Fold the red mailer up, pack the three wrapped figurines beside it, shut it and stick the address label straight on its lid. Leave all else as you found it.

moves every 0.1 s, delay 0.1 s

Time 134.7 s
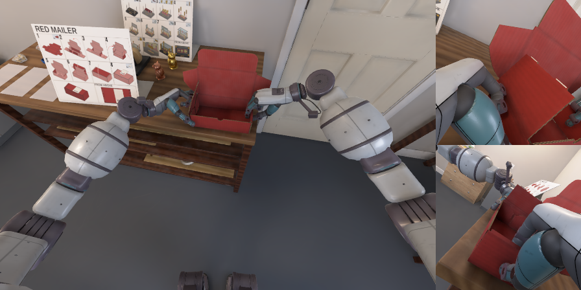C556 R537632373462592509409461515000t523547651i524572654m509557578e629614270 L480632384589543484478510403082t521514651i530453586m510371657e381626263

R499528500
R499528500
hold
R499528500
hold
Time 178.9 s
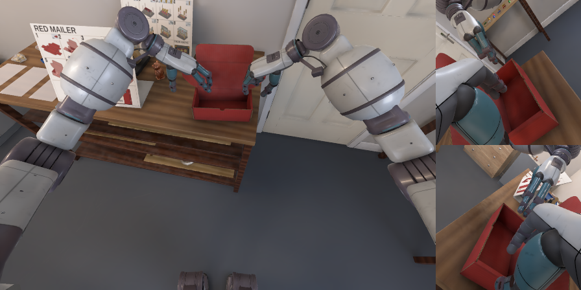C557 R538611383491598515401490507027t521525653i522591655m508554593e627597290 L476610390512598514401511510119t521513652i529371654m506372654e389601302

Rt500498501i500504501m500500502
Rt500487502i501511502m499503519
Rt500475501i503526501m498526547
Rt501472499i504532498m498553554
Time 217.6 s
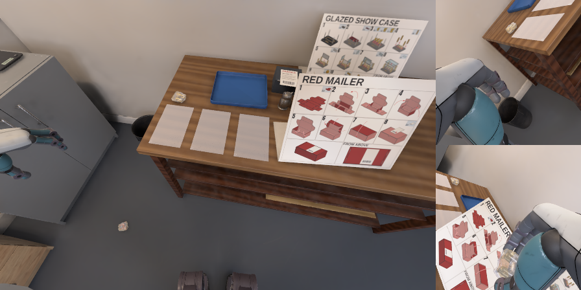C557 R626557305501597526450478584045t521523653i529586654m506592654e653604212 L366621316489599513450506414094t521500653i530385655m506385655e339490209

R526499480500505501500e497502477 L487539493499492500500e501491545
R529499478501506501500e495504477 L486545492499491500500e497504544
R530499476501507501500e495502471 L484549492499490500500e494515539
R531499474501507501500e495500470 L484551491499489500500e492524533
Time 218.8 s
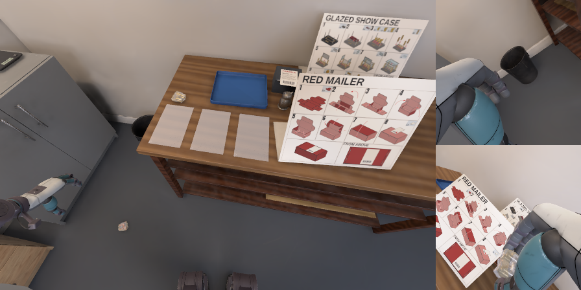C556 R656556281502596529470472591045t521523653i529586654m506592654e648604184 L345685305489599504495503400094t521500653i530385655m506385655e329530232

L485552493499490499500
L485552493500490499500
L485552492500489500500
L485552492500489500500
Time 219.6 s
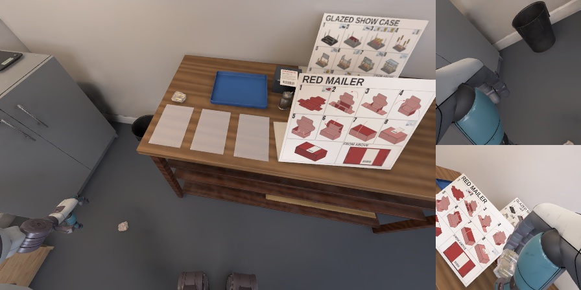C557 R656556281502596529470472591045t521523653i529586654m506592654e648604184 L332729297491600498525501403094t521500653i530385655m506385655e334573223

L494524497500495500500e508523501
L496516499500496500500
L498510498
L498504500
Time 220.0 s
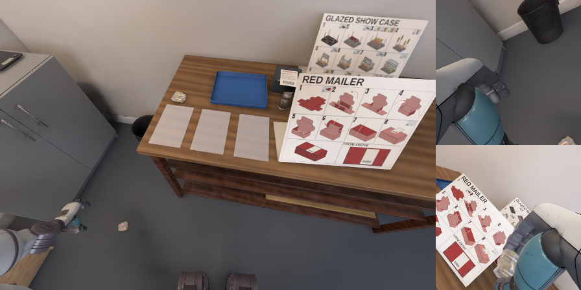C557 R656556281502596529470473592045t521523653i529586654m506592654e648604184 L330737296492600498531500405094t521500653i530385655m506385655e337580223

hold
hold
hold
R500501500 L500501500
R500504500e500503499 L500504499e500503501
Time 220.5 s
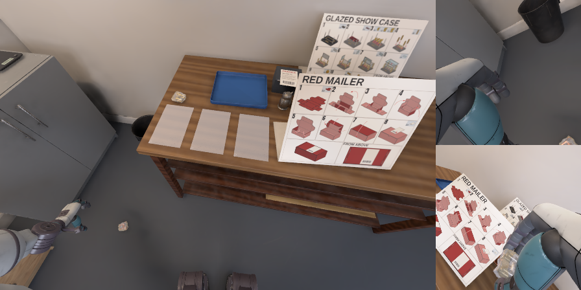C557 R656556281502596529470473592045t521523653i529586654m506592654e647604184 L330737296492600498531500405094t521500653i530385655m506385655e337581223

R500509500e500507498 L500509498e499507502
R500513500e500512499 L500513498499500500500e499511502
R500516500e500515499 L500516500e500515502
R500520500e499518499 L500520500e500519502
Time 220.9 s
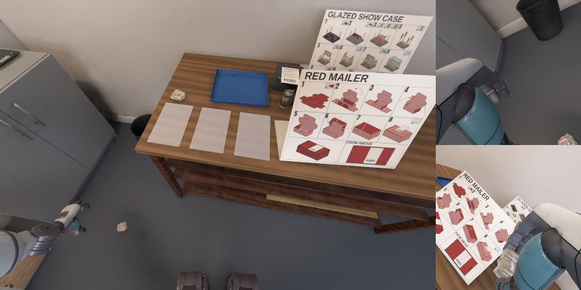C557 R656556280502596529470473592045t521523653i529586654m506592654e647603182 L329737294492600497531499405094t521500653i530385655m506385655e337580223

R500524500e498521498 L501524499e501523502
R500527500e496524497 L500527500e502527502
R500526500e497522498 L500526501e502525502
R500524500e498521499 L500524500e501523502
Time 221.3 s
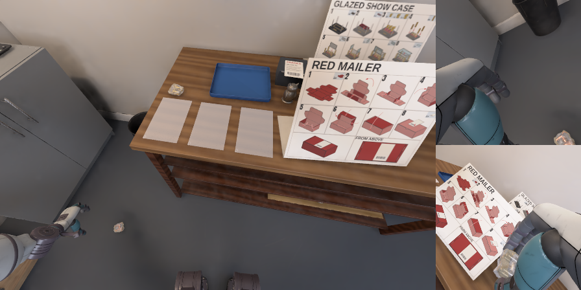C557 R656557277502596529470473592045t521523653i529586654m506592654e645603178 L330738292492600497531499405094t521500653i530385655m506385655e338581221

R500523500499500500500e498520499 L499523500e501522501
R500521500e499519499 L499521500e501521501
R500520500t499517497i501490498m500493498e499519499 L500520500e500520501
R500519500e499519500 L501519500e500519502
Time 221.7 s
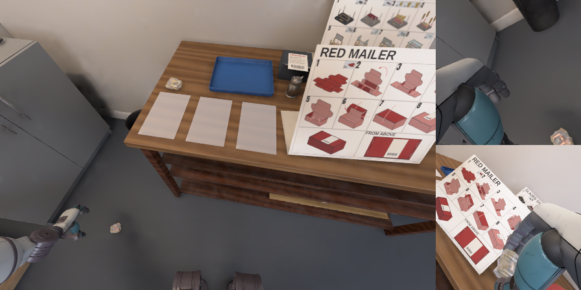C557 R656558275502596528471473592045t521523653i529586654m506592654e645603175 L329739289492600497531499405094t521500653i530385655m506385655e338581219

R500519501e499518500 L500519500e500518502
R500519501e499518499 L499519500e500518502
R500520500e498520499 L500521500e500520502
R500520500e498520499 L501520501e500520502
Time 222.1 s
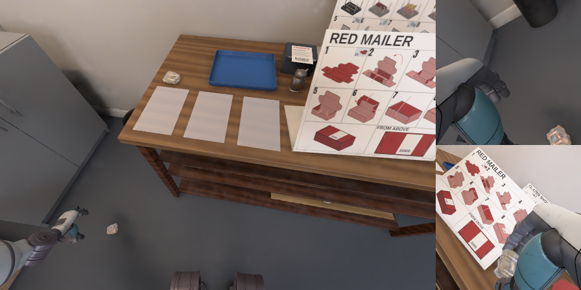C557 R656557273502596528471473592045t520523653i530585655m506592654e644602173 L329738287492600497531499405094t521500653i530385655m506385655e338580218

R500519500e498519499 L500519500e500519502
R500519500t502517498i499490498e498518500 L500519500e500518502
R500519500e499518500 L500519500e500518502
R500520500e499519500 L500520500e499519502
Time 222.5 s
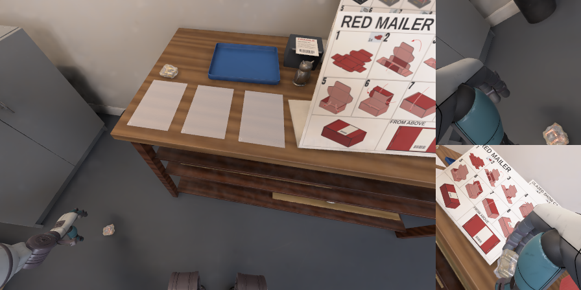C557 R655557270502596528470473592045t520523653i530585655m506592654e643601170 L329738284492600497531499405094t521500653i530385655m506385655e338579216

R500520500e499520500 L500520500e499520503
R500520500e499521500 L500521500e499519503
R500521500e498521500 L500521500e499520503
R500520500e499520501 L500520500e499519503
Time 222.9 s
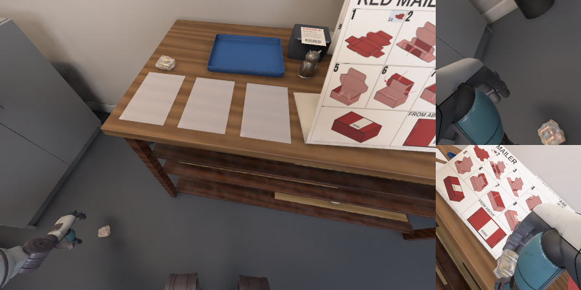C557 R655556267502596528471473592045t521523653i530585655m506592654e642600167 L329737281492600497531499405094t521500653i530385655m506385655e337578214

R500519500e499520501 L500519501e499518503
R500519500e499520500 L500520501e499519503
R500519500e499520500 L500519501e499518503
R500519500e499520500 L500518501e499518503
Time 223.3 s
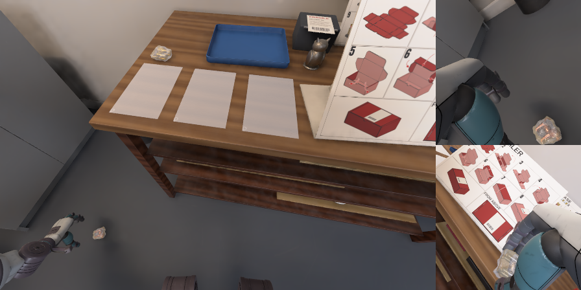C557 R655554264502596528471473592045t521523653i530585655m506592654e642598164 L329735278492600497531499405094t521500653i530385655m506385655e337575213

R500517500e500519501 L500516501e498516504
R500513500501500500500e502517502 L500514501e497513505
R500508499e502512501 L500509501e497508504
L500504501501500500500e498503503
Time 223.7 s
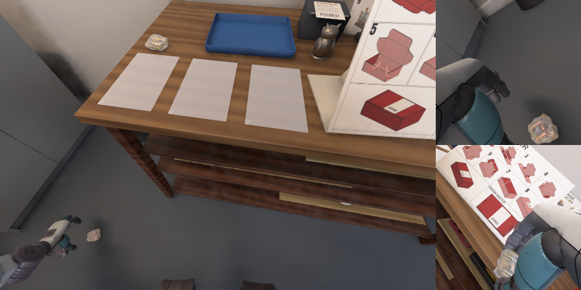C557 R655550260502596529471472592045t521523653i530585655m506592654e642596161 L329731275492600497531499405094t521500653i530385655m506385655e335571211

Le500501500
hold
hold
hold
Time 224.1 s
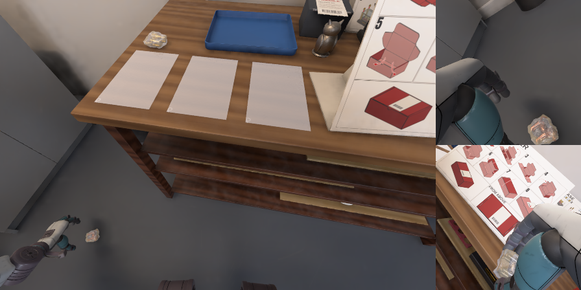C557 R655550260502596529471472592045t521523653i530585655m506592654e642595161 L329731276492600498531500405094t521500653i530385655m506385655e335571211

L500502500
L502507501
L504513502t501496500i500503500m500501500
L506523503t500499500i500501500
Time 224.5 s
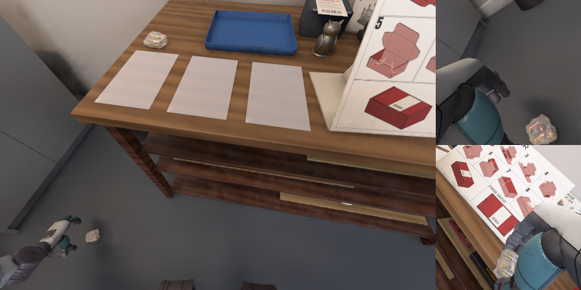C557 R655550260502596529471472592045t521523653i530585655m506592654e642595161 L330734276492600498531500405093t521499653i530386655m506385655e336574211

L507531504500501500500t500499500i500501500
L507534503t500499500m500501500
L505532502500501501500t500499500
Rt502518497 L502527501
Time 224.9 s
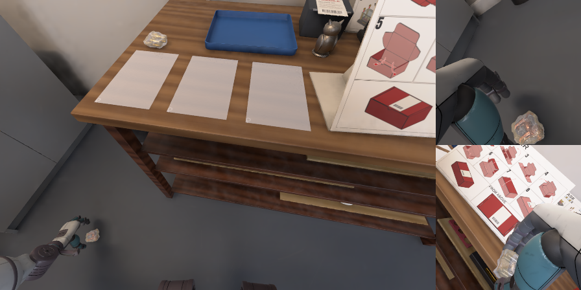C557 R655550260502596529471472592045t521523653i530585655m506592654e642595161 L332747277492600497530500404090t521497653i530387655m506386655e343589209

L499521500
L499514500500500500500
L499509499
L499504499
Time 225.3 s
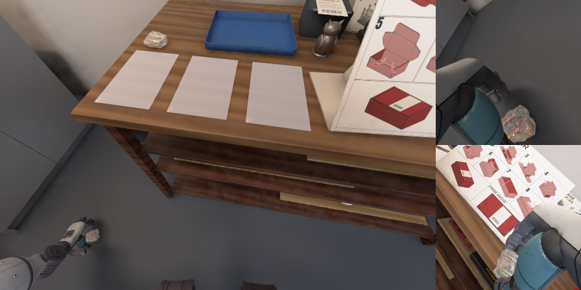C557 R655550260502596529471472592045t521523653i530585655m506592654e642595161 L332754277492600497529500404090t521497653i530387655m506386655e348596208

hold
hold
L500502500
L500504500
L500506500
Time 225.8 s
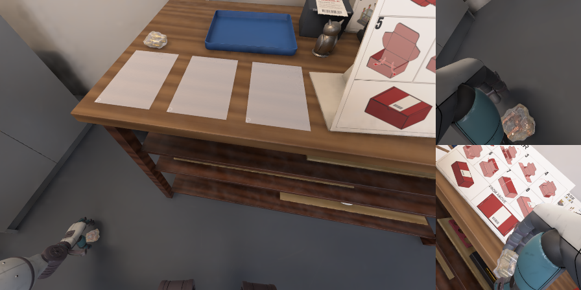C557 R655550260502596529471472592045t521523653i530585655m506592654e642596161 L332755277491600497529500404090t521497653i530387655m506386655e349597208

L500506500
L500506500
L499505500
L500506500
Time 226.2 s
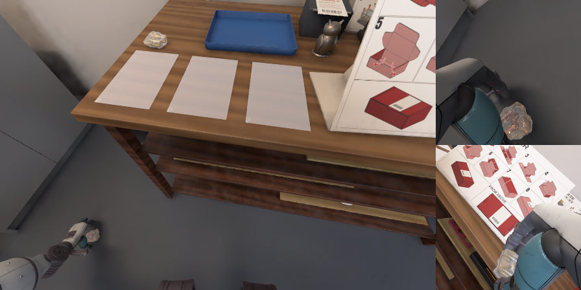C557 R655550260502596529471472592045t521523653i530585655m506592654e642596161 L332758277491600497529500404090t521497653i530387655m506386655e351600208

L501506500
L501506500
L500500500
hold
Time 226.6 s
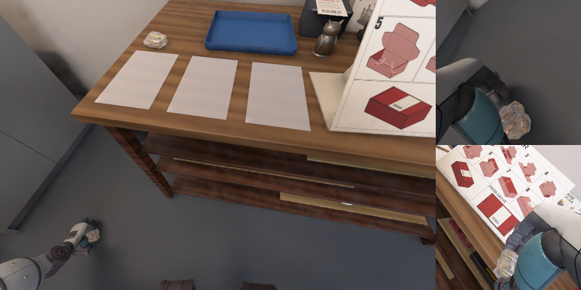C556 R655550260502596529471472592045t521523653i530585655m506592654e642596162 L332759277491600498529501404090t521497653i530387655m506387655e351601208

hold
hold
hold
hold
L500499500t500498500i500502500m500502500
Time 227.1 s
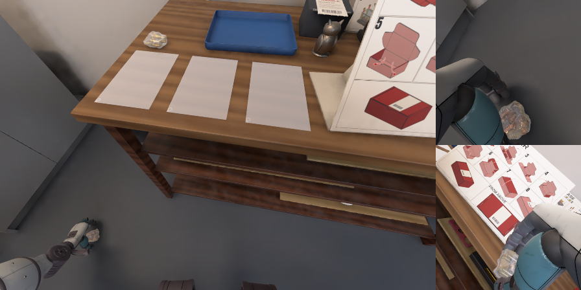C557 R655550260502596529471472592045t521523653i530585655m506592654e642596161 L332759277491600497529500404090t521497653i530387655m506387655e351601208

Lt500496500i500505500m500505500
L500499500t500496500
Lt500496500i500505500m500505500
Lt500496500i500505500m500505500
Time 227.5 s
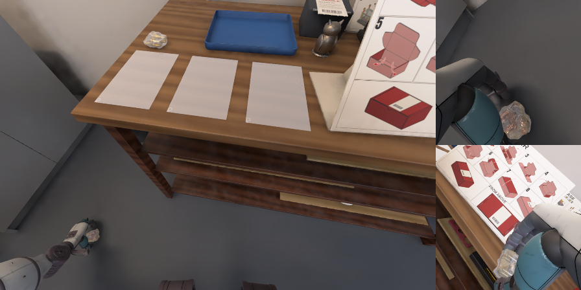C557 R655550260502596529471472592045t521523653i530585655m506592654e642596161 L332758277491600497529500404081t521493653i530392655m506392655e351601208

Lt500496500i500505500m500505500
Lt500496500i500505500m500505500
Lt500496500i500505500m500505500
Lt500496500i500505500m500505500
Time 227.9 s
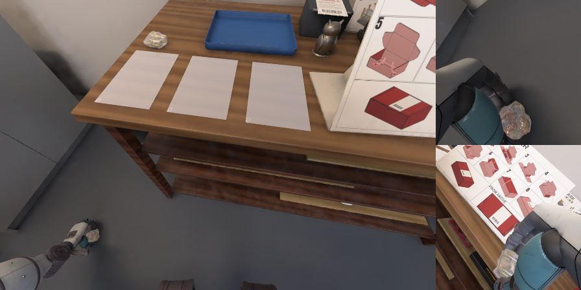C557 R655550260502596529471472592045t521523653i530585655m506592654e642596161 L332758277491600497529500404071t521489653i530398655m506398655e351601208

Lt500496500i500505500m500505500
Lt500496500i500505500m500505500
Lt500496500i500505500m500505500
Lt500496500i500505500m500506500
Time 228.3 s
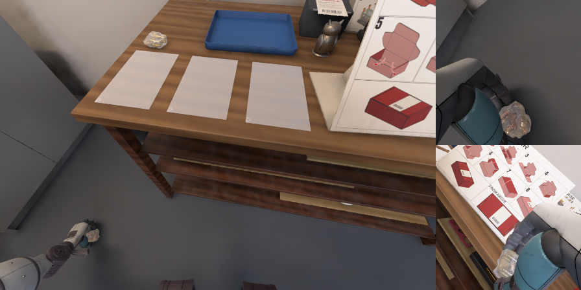C557 R655550260502596529471472592045t521523653i530585655m506592654e642596161 L332758277491600497529500404060t521484653i530404655m506404655e351601208

Lt500496500i500505500m500506500
Lt500496500i500505500m500506500
Lt500501500i500501500m500506500
Lt500501500m500506500
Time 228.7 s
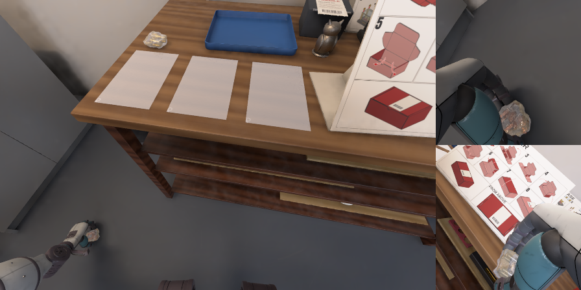C557 R655550260502596529471472592045t521523653i530585655m506592654e642596161 L332758277491600497529500404052t521482653i530408655m506411655e351601208

Li500499500m500506500
Lm500506500
Lt500495499i500503499m500501499
Lt501486499i500508499m500502499
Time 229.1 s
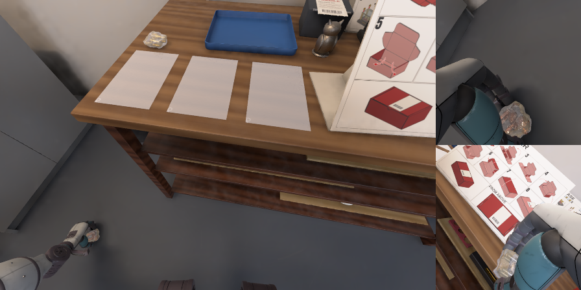C557 R655550260502596529471472592045t521523653i530585655m506592654e642596161 L332758277491600497529500404051t521484653i530408655m506417655e351601208

Lt501479497i500512498m500504498
Lt501478497i500513498m500506498
Lt501478496i500515497m500508497
Lm500509497
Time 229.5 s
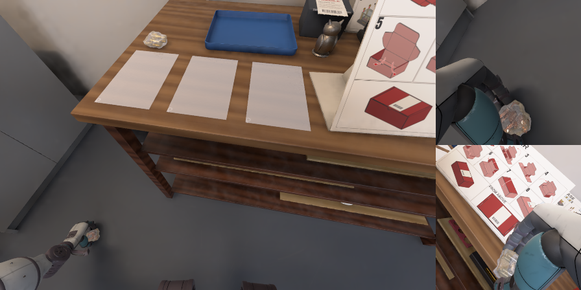C557 R655550260502596529471472592045t521523653i530585655m506592654e642596161 L332758277491600497529500404047t521480653i530409654m506416654e351601208

Lt502479497
R500497500 L500497501m500508498
R500493499e500493498 L500493501e501494499
R500488499e499487497 L500488501e503490497
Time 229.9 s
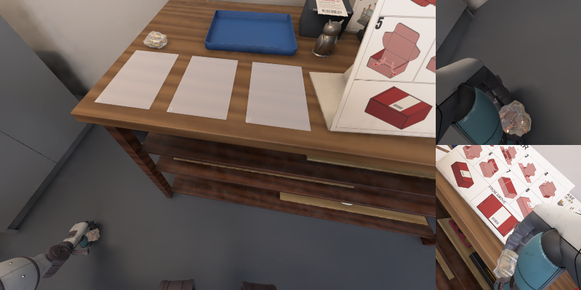C557 R655550260502596529471472592045t521523653i530585655m506592654e642595161 L332758278491600497529500404047t521480653i530410654m506416654e351600208

R500484499e500483496 L500484501e503486497
R500481500e501480497 L500481501e502482497
R500477500501500500500e502477497 L500476501e500478497
R500473499e504475498 L500473501e498474498
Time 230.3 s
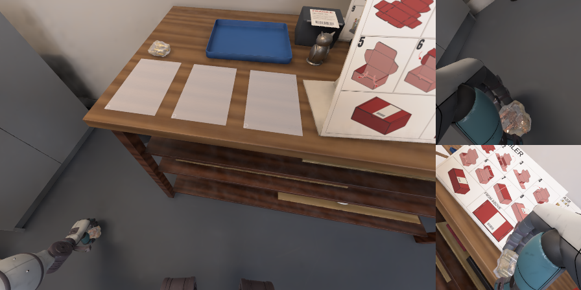C557 R655551263502595530470472591045t521523653i530585655m506592654e643596164 L332759282491600497529500404047t521480653i530410654m506416654e352602210

R500475499e504476499 L499475500e498476498
R500480500e502479499 L499480500e501481498
R500482500e501481498 L501482500e502483498
R500482500e501481499 L501482500501500500500e502483499
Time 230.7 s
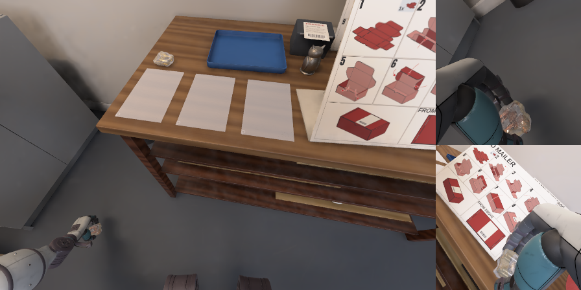C557 R655551266502595530471472591045t521523653i530585655m506592654e644596166 L332759285491600497529500404047t521480653i530410654m506416654e352603212

R500481500e501480499 L500480500e501481499
R500481500e501480499 L500481501e502482499
R500481500e501480499 L499481500e502482499
R500480500e502480499 L500480500e501481499
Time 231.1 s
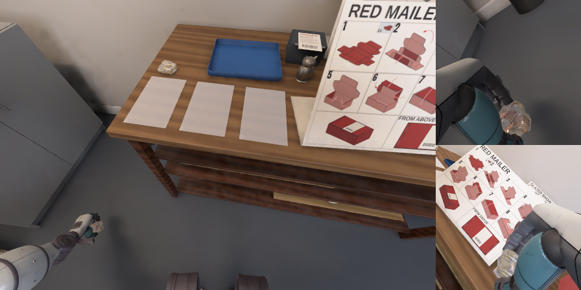C557 R655552270502595530471472591045t521523653i530585655m506592654e645598169 L332761288491600498529501404047t521480653i530410654m506416654e352605215

R500480500e502480500 L500480500e500480499
R500481500e502481500 L500481500e501481500
R500480500e502480500 L500480500e500480500
R500480500e502480500 L500480500e500480500
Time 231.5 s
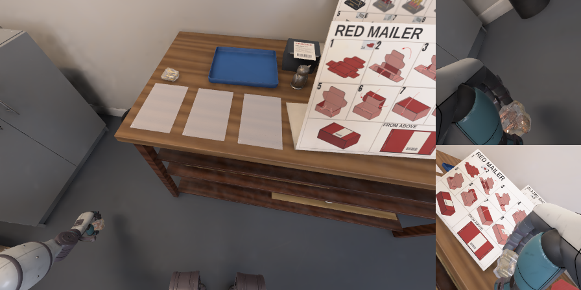C557 R656553272502595530471472591045t521523653i530585655m506592654e646598171 L333761291491600498529501404047t521480653i530410654m506416654e352605217

R500481500e501481500 L500481500e501481500
R500480500e502480500 L500480500e500481500
R500479500e503480501 L500479500e499479500
R500479500e503480502 L500479500e498479500
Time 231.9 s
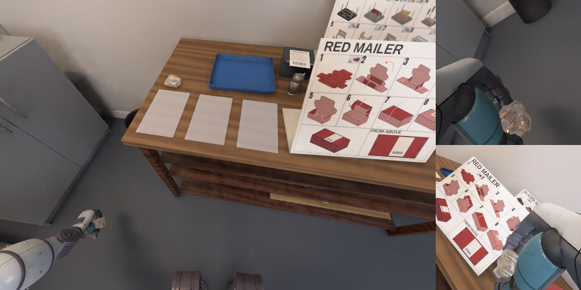C557 R656553275502595530470472591045t521523653i530585655m506592654e647599174 L333761294491600498529501404047t521480653i530410654m506416654e352606219

R500481500e502481501 L500481500e500481500
R500480500e502481501 L500481499499500500500e499480500
R500480501e502481502 L500481499e499480500
R500480501e502481502 L499480500e499480500
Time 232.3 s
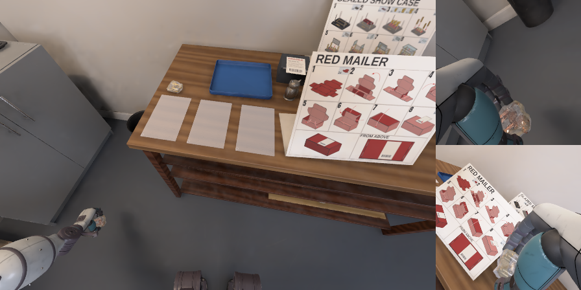C557 R656553277502595530471472591045t521523653i530585655m506592654e648599176 L333761296491600498530500404047t521480653i530410654m506416654e352606221

R500481500e501481502 L500481500e500481500
R500480500e501481502 L500480499e499479500
R500480500e502481502 L500480499e499479500
R500482500e501482502 L499482499e500481500
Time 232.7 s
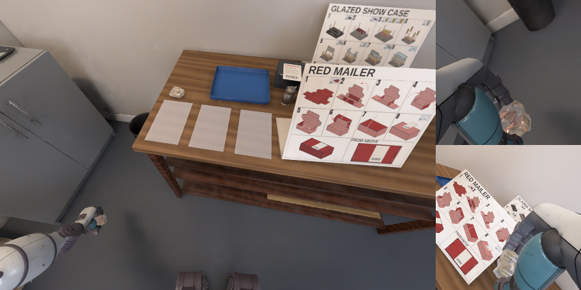C557 R656553279502595530471472591045t521523653i530585655m506592654e648600179 L333762297491600498530500404047t521480653i530410654m506416654e352606223

R500486500e499485501 L500486499e503486500
R500490500499500500500e498489500 L500491498e504490500
Re499494501 L501495498e502494501
L500499498499500500500e500498500
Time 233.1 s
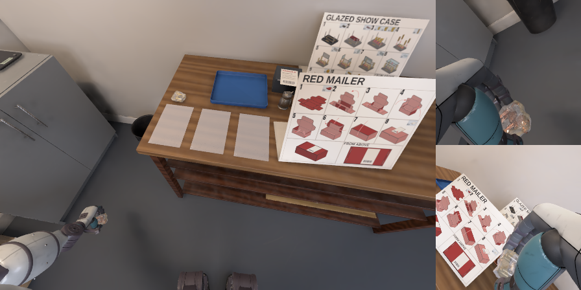C557 R656556281502596529471473592045t521523653i530585655m506592654e648602181 L333764298491600498530500404047t521480653i530410654m506416654e353608225

Le499499500
hold
hold
hold
L501494501500501500500
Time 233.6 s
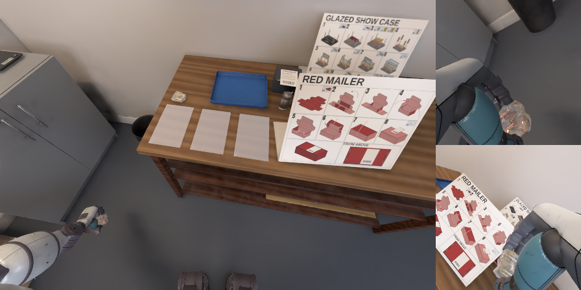C557 R656556281502596529471473592045t521523653i530585655m506592654e648602181 L333764298491600497530499404047t521480653i530410654m506416654e353608225

L503489502
L504482504501502500500
L507476505501504500500
L508468505500505501500
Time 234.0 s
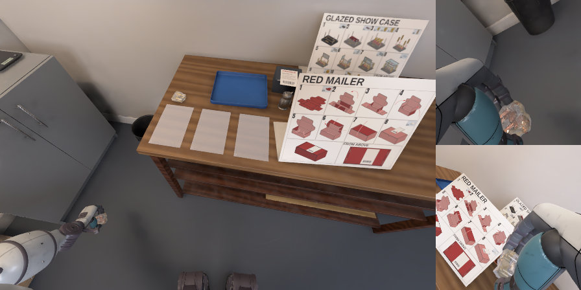C557 R656556281502596529471473592045t521523653i530585655m506592654e648602181 L334759299491600498527500404047t521480653i530410654m506416654e348601225

L510462506500505500500
L511456508500506500500
L513451509501507500500
L514449509501508500500
